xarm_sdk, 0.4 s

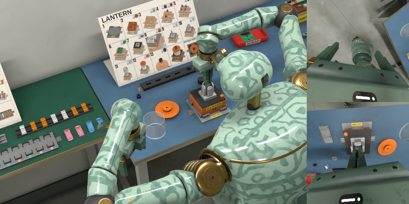R 475 -190 140, -1 0 -100, 16 99 0, 5. L 350 299 217, 0 0 -100, 32 -95 0, 110. Base. Camera -481 890 1471, 54 -46 -71, -69 -72 -7
right.set_servo_cartesian([475.1, -190.3, 139.9, 179.8, -0.3, 170.9])
right.set_gripper_position(36)
left.set_servo_cartesian([349.9, 298.8, 217.3, 179.8, 0.0, 18.9])
left.set_gripper_position(850)
base.move(0.0, 0.0, 0.0)

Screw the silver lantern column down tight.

right.set_servo_cartesian([475.4, -189.6, 139.2, 180.0, -0.3, 156.8])
right.set_gripper_position(4)
left.set_servo_cartesian([350.0, 298.6, 217.3, 179.8, 0.0, 18.9])
